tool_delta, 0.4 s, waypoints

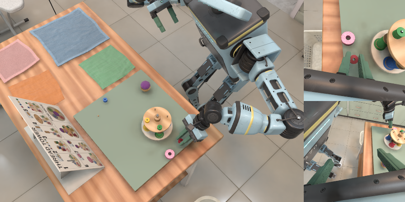R 85 928 963, 50 64 -58, -55 -28 -79, 110. L 131 1128 466, -55 80 -25, -41 0 91, 20. Base. Camera 1202, 0 86 51, 100 0 0

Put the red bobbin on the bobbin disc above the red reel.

R500500500 L561613440495500509492
